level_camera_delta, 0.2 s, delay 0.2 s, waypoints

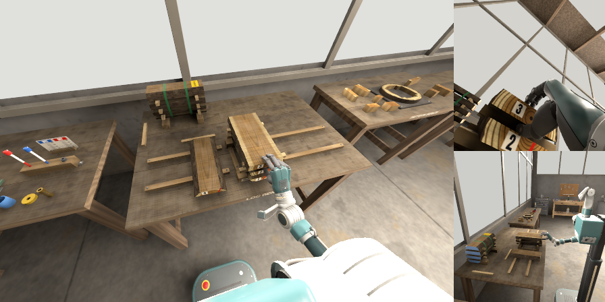R 153 487 364, -27 12 95, -4 -99 11, 33, tips 16 7 124, 23 55 123, 6 55 122, -11 43 56, -22 42 50. Base. Head -15 50. Camera 649, 0 77 64, 100 0 0

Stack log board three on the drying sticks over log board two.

R510500470498499498541t499487498i500534501m500531501r500499503l501498505 B500499500 E500500
